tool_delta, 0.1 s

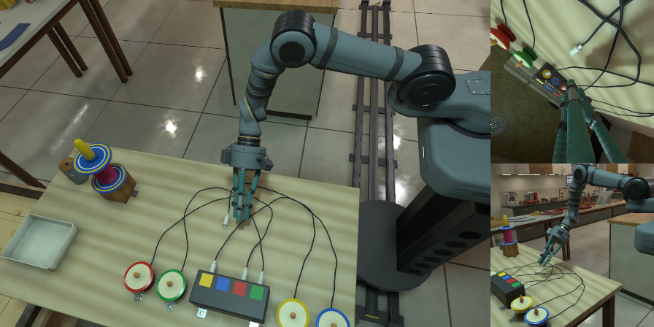R -71 774 347, -16 64 -75, 14 77 62, 19. Base. Camera 855, -6 83 56, 100 7 0

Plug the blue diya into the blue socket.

R531534477500500499500
